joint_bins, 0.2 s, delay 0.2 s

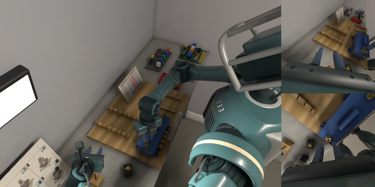R joints 70 -1 -82 94 -108 98 121, 345 95 152, -3 2 -100, -48 -88 0, 28. L joints 35 70 -47 97 -58 46 -66, 489 270 166, 37 -74 -56, -89 -45 0, 34. Torso joints 505. Base. Camera 111 557 946, 36 -61 -71, -85 -53 2

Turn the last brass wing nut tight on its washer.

135 128 122 127 134 122 54 65 128 128 128 128 128 128 128 79 128 128 128 128
